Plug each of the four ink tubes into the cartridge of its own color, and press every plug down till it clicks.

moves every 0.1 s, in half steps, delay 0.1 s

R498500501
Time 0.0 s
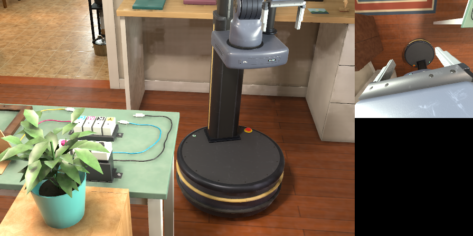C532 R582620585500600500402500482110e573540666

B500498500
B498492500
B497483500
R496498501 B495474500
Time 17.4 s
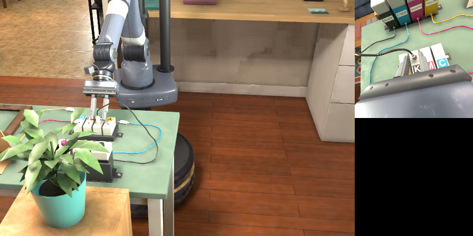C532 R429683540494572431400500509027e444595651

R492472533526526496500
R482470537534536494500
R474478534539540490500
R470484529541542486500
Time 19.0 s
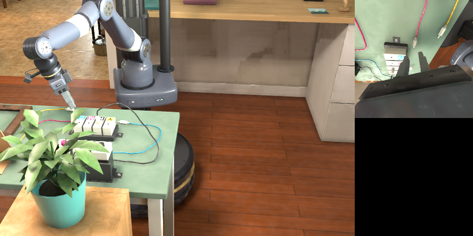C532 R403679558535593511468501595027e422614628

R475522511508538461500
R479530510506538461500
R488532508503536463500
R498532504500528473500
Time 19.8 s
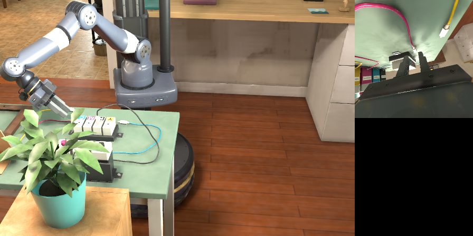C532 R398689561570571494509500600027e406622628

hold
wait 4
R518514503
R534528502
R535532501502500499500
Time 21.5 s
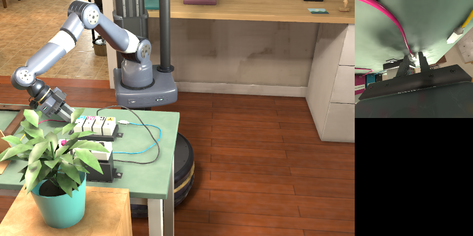C532 R406698561571570494509500600027e409621627

hold
R503502503500500500500
hold
hold
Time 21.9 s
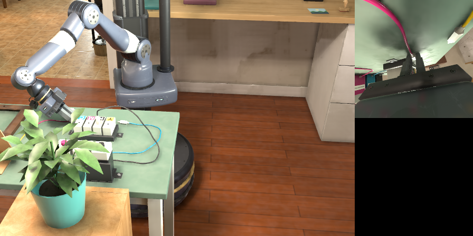C532 R406698561571571494509500600013e409621627

R503490503501496504500
R503472503502488511500
R504450499500478521500
R506438498499468533500
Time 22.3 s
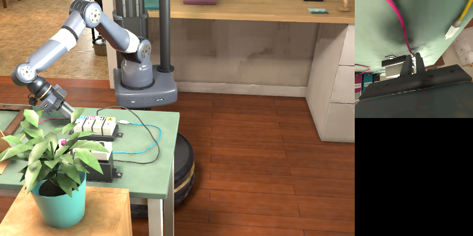C532 R406694561566575499503500600013e410620628

R509440495496462538500
R512448492493458541500
R515458490490458540500
R516468488487460540500
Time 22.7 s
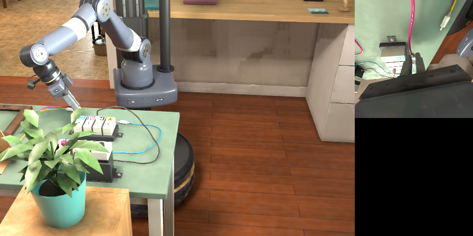C532 R408682559541591511473500596013e420615627

R518474487483458539500
R518478487480458535500
R517482486478458535500
R517486486474458534500
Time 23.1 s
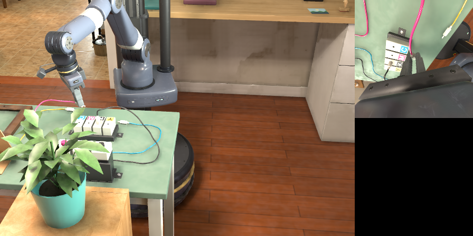C532 R412676556510599507445500583013e431608631

R517488486471458531500
R517492486470460529500
R517496486467460526500
R519498486464458523500
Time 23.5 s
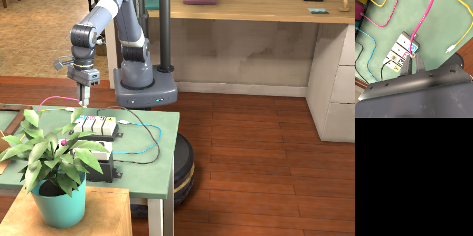C532 R416675552487598484421500561013e439600641

R518502484465458520500
R517504480462460517500
R515508474459460514500
R513510470458458510500
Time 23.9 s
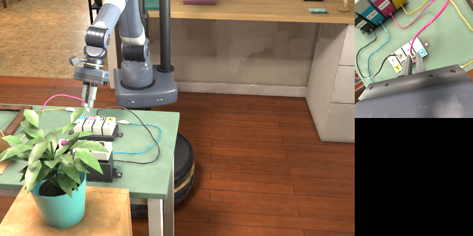C532 R420675548483587453406500534013e443595652

R509512468464464507500
R502512472473474505500
R500508482483484502500
R498502491
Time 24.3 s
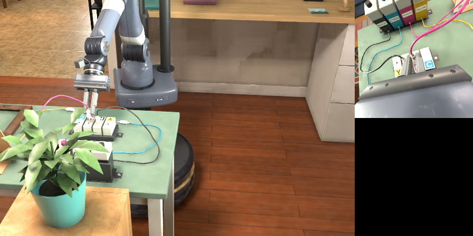C532 R421678541492573432401499510013e442594654

hold
hold
hold
hold
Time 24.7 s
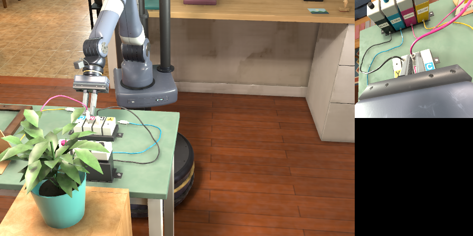C532 R421678541494572430400500509013e441594653

hold
hold
hold
hold
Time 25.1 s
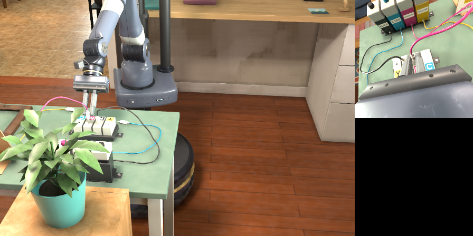C532 R421678541494572431400500509013e441594653

hold
hold
hold
hold
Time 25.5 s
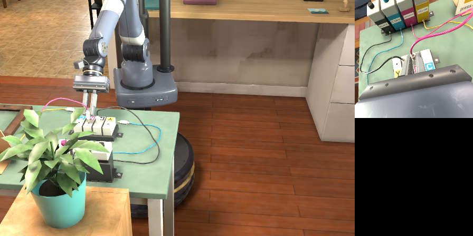C532 R421678541494572431400500509013e441594653

hold
hold
R500502503
R498506501
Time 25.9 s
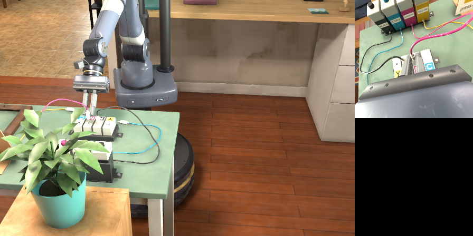C532 R421678541494572431400500509013e441594653

R498508501
R498510501
R498510501
R498510501
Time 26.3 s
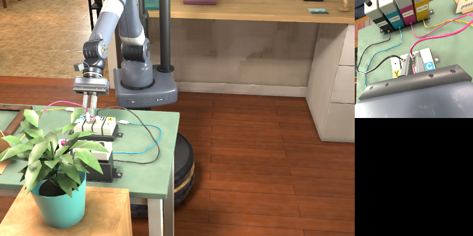C532 R421681541494572431400500509013e441595652

R500512503
R500514503
R501516502
R501518502
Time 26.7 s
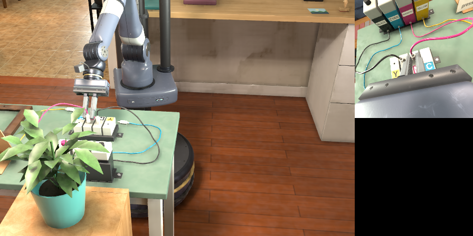C532 R421682541493571430400500509013e441595651

R501522502
R501524502
R500526500
R500526503
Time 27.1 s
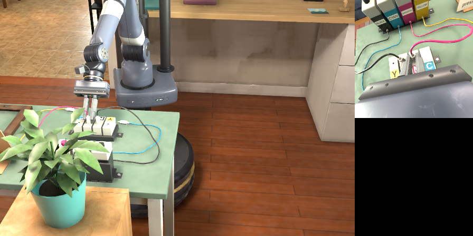C532 R421683541493570429400500509013e441595651

R500530503
R499500498500500500500
R500502500504500499500
hold
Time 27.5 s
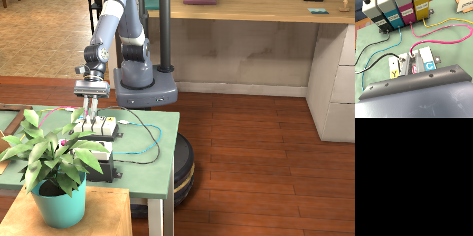C532 R421683541493570429400500509013e441595651

hold
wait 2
R500498503503498500500
R500496503
hold
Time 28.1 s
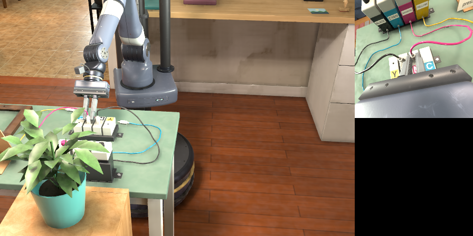C532 R421683541494571430400500509013e441595651

hold
R500498503
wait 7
R498498501500500500514
hold
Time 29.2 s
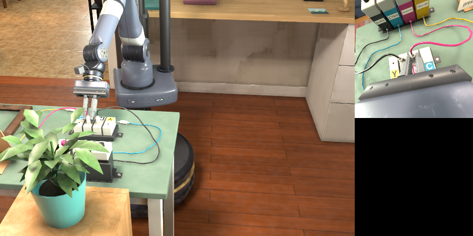C532 R421683541494571430400500508014e441595651

hold
R501500502
R501496504503498500500
R506484516513490499500
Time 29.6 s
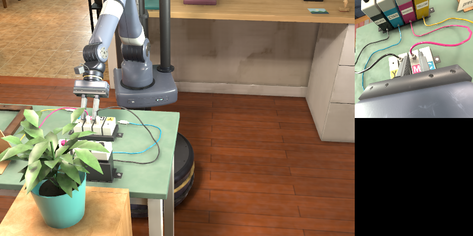C532 R421683541494572430400500508027e441595651

R509472529523480499500
R517468535530472501500
R525472534537464503500
R531482529539462506500
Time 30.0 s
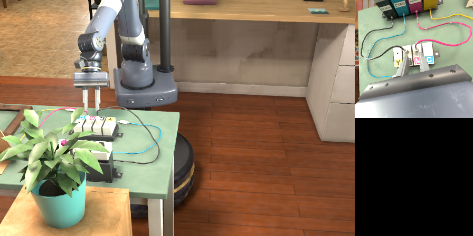C532 R424678547504583444400499491027e441594654

R535490522542462509500
R539496517540462513500
R540500516539462514500
R540502516537462515500
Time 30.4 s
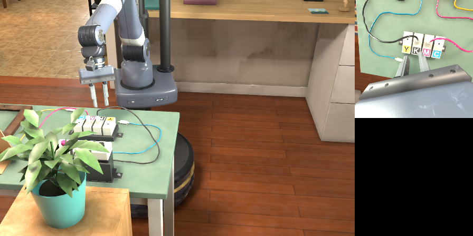C532 R432676551509596474407499463027e441596648

R539504514535462520500
R537506513534462524500
R537506513532462525500
R537508513531462526500
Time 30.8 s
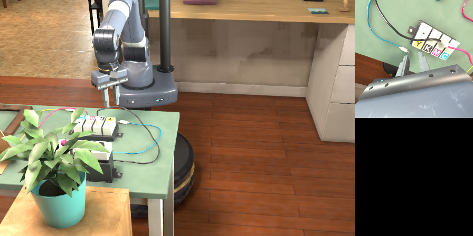C532 R440677554497600502422499438027e446602637

R537510513529462528500
R535512512526462530500
R535514512523462533500
R532518512519464534500
